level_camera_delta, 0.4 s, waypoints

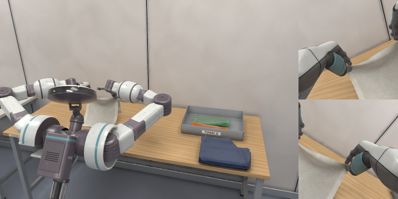R -285 808 1943, 1 93 37, 19 -37 91, 0, tips 23 52 151, 31 72 154, 5 68 153. L -514 807 1987, 15 92 36, -19 39 -90, 0, tips 23 -49 152, 30 -69 155, 6 -66 153. Base. Camera 1799, -1 40 92, 100 2 0

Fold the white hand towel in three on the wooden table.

R502503512507500498500t500510496i499489496m500498499 L502503512506500499500t500486495i499512496m500502499 B500500500
